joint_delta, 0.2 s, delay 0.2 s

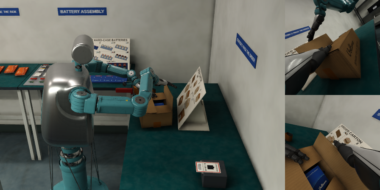R joints 91 12 -71 87 46 -76 60, 612 41 167, 7 17 -98, 97 23 11, 29, tips 56 104 74, 27 144 97, 4 153 102. L joints 68 61 -71 95 127 -35 -57, 544 197 44, 11 -41 -90, -49 77 -41, 29, tips 56 -104 74, 27 -142 97, 4 -154 101. Torso joints 221. Base. Camera 73 -1706 1066, 21 87 -45, 97 -24 -1

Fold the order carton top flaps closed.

R477514472548471505544499t500500500i500500500m500500500 L508500491500487496513498t499500501i501499499m500504504 T499 B500500500
